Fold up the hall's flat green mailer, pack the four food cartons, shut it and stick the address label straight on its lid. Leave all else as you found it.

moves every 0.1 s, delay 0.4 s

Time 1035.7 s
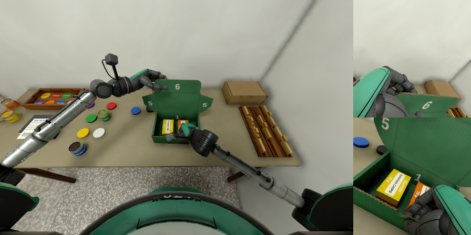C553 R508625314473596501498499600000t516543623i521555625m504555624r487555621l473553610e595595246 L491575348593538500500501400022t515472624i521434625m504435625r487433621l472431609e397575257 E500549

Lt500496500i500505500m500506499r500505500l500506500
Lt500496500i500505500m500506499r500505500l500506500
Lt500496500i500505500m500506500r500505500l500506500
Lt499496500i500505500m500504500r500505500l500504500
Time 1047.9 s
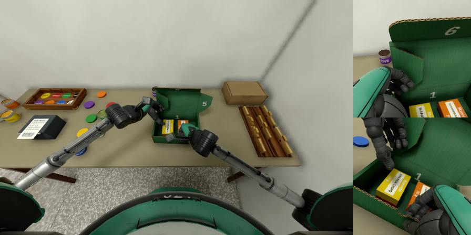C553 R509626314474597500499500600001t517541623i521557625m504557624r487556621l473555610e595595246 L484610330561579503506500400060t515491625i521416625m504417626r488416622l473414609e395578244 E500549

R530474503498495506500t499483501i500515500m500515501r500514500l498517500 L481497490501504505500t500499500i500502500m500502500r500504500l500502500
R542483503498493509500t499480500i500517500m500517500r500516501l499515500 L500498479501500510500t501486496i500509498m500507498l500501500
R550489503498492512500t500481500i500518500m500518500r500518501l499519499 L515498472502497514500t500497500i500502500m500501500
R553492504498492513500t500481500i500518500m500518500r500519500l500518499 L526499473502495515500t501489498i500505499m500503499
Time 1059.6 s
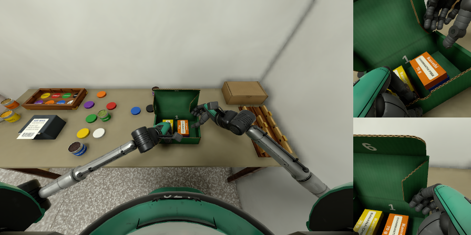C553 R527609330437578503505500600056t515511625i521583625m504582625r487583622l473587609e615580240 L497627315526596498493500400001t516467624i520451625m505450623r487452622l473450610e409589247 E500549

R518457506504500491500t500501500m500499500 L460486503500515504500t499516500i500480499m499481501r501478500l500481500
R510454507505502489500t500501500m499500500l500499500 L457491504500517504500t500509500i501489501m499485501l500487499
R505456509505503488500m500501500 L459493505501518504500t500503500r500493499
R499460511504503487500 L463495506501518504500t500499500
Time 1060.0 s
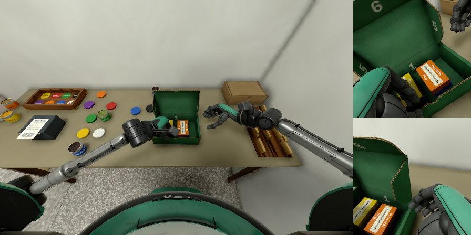C553 R543602330437577495489498599053t515512625i521580625m504580625r487581622l472584609e627561240 L489613314523597496483500401030t516478624i520432624m505436624r486435622l473431610e400582249 E500549

R491466514503504486500 L468497508501518503500
R484472517503505485500 L471498510501518503500
R478476520502506484500 L474499511501519502500
R474478521502506483500 L477500512501519502500
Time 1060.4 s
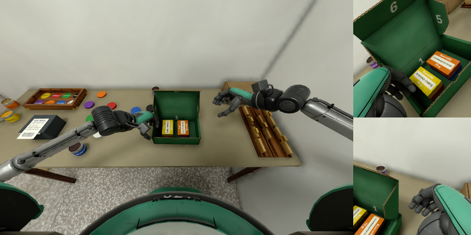C553 R547584334451587503491492599052t515513625i521580625m504581625r487581622l473583609e629556245 L472610315515599492458499409051t515487624i521421625m504421625r487421622l473418609e386565245 E500549

R471479521502506482500 L478500512501518502500
R470481520502506483500 L479500512501518502500
R469483518502506485500 L480501514502519501500
R466488515502505487500 L482503517501519501500
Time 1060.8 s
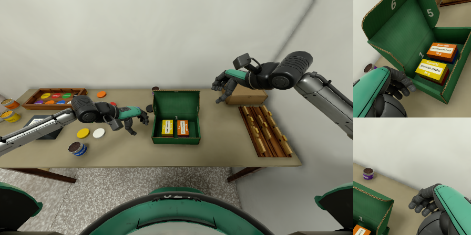C553 R540574341470595508497490599052t515513625i521580625m504581625r487581622l473583609e615565267 L461609319510599491438499422050t515486624i521421625m504421625r487420621l472418609e382556244 E500549

R460494511502503491500 L485505522501519501500
R455500508501501495500e460492525 L488508528500519501500
R452505505e460495520 L492511535499518501500
R456507504e465498514 L496514540499518501500
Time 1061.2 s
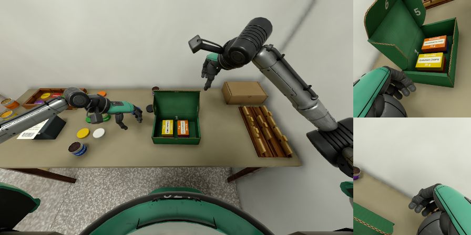C553 R526566350496599513504487599052t515513625i521580625m504581625r487581622l473583609e596563288 L451610326505599491417499444050t515486624i521421625m504421625r487420621l472418609e384558248 E500549

R475505502 L499517545499519501500
R493501500 L500516546499518501500
L501514539499514501500
L501511532499511501500
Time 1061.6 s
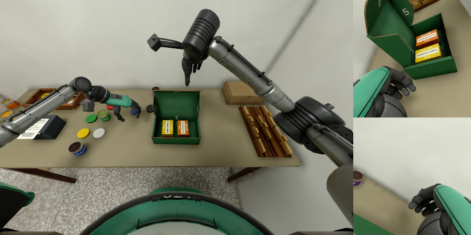C553 R508567352501599513504486599052t515513625i521580625m504581625r487581622l473583609e579560297 L448614338502599490406499465050t515486624i521421625m504421625r487420621l472418609e395566262 E500549

L499511528499510501500
L499507519500507501500
hold
hold
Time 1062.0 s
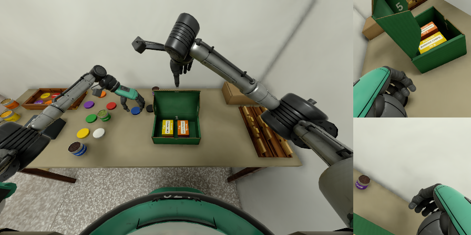C553 R504568352501599514504486599052t515513625i521580625m504581625r487581622l473583609e577560297 L447620355500599487401498489050t515486624i521421625m504421625r487420621l472418609e413566283 E500549

L498501499500500500500
L499500500
hold
hold
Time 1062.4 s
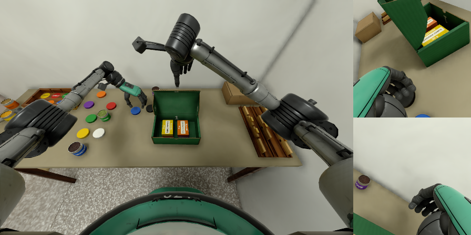C553 R504568352501599514504486599052t515513625i521580625m504581625r487581622l473583609e577560297 L447622362498599487400498497050t515486624i521421625m504421625r487420621l472418609e422562290 E500549

R499505501
R498513501500498500500
R497518500500497500500
R497518499500497500500
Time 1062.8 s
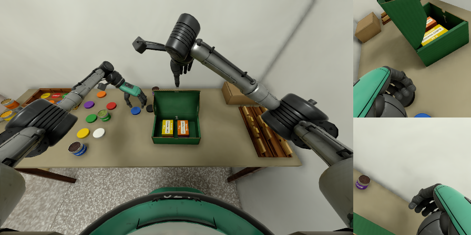C553 R504568352501599514504486599052t515513625i521580625m504581625r487581622l473583609e577560297 L447622362498599486400498497050t515486624i521421625m504421625r487420621l472418609e422562290 E500549

R498516495
R499514489500499500500
R499513485
R500513484
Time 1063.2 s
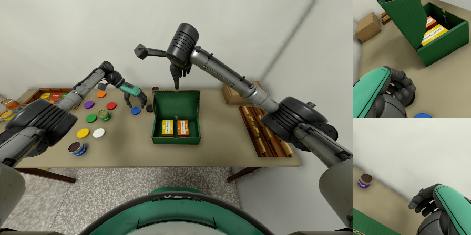C553 R503574352500599514502486599052t515513625i521580625m504581625r487581622l473583609e578563295 L447622362498599487400498497050t515486624i521421625m504421625r487420621l472418609e422562290 E500549

R500513484
R500514484
R500515484
R500516484t500499500
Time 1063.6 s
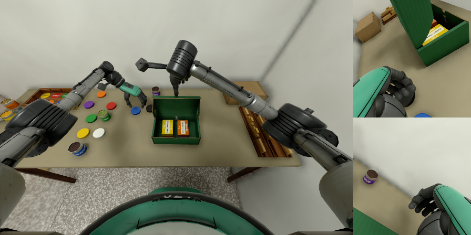C553 R503579348500599514500486599051t515514625i521580625m504581625r487581622l473583609e580567293 L447622362498599487400498497050t515486624i521421625m504421625r487420621l472418609e422562290 E500549

R500516485t500499500
R500517486e507505493
R500517487e507505493
R501517487t500503500e506507493
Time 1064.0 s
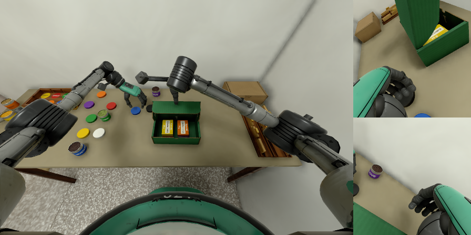C553 R503585341500599514500486599052t515513624i521580625m504581625r487581622l473583609e582571290 L447622362498599487400498497050t515486624i521421625m504421625r487420621l472418609e422562290 E500549

R501514491
Rt500505500
Rt500506500
Rt500507500
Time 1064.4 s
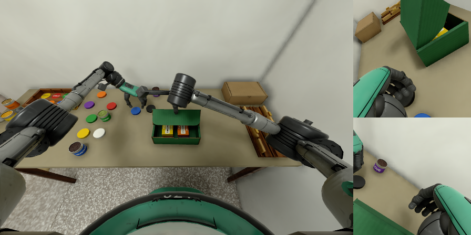C553 R503591335500599513500487599056t515509624i521580625m504581625r487581622l473583609e584573288 L447623362498599487400498497050t515486624i521421625m504421625r487420621l472418609e422562291 E500549

Rt500508500 L501501500
Rt501509500 L511502500500499500500
L526504500500498499500
L535505499
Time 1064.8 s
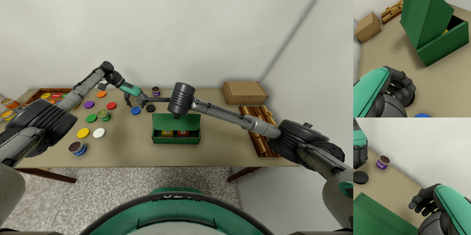C553 R503593333500599513500487599056t515509624i521580625m504581625r487581622l473583609e584574287 L447622362498599487400498497050t515486624i521421625m504421625r487420621l472418609e422562290 E500549

L536506497500498499500
L533506496500498500500e504506498
Rt501502499 L531506495500498500500
L527504494
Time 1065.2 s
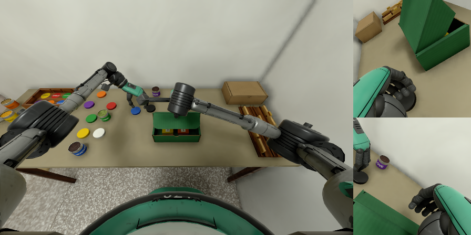C553 R503593333500599513500487599051t515515624i521580625m504581625r487581622l473583609e584574287 L454624362499599486400499496050t515486624i521421625m504421625r487420621l472418609e424564290 E500549

L523504492500499499500
L517503490
Rt501501500 L513502488
Rt501501501 L508502491
